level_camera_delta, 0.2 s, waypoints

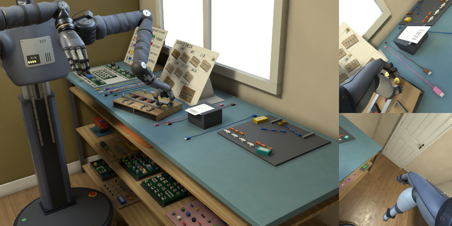R -340 376 1322, 0 100 0, 53 0 -85, 96, tips 15 -12 123, 21 106 124, 4 106 125, -13 107 122, -28 104 102. L -58 681 1675, 1 100 0, -96 1 -26, 29, tips 17 -24 124, 24 -68 125, 6 -68 125, -10 -41 64, -21 -39 58. Base. Camera 1544, -2 40 92, 100 5 0

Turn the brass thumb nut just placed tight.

R500500501500500500500t500500500 L499499501499435501498t499499500i500501501m500501500r500500501l500500501 B500500501
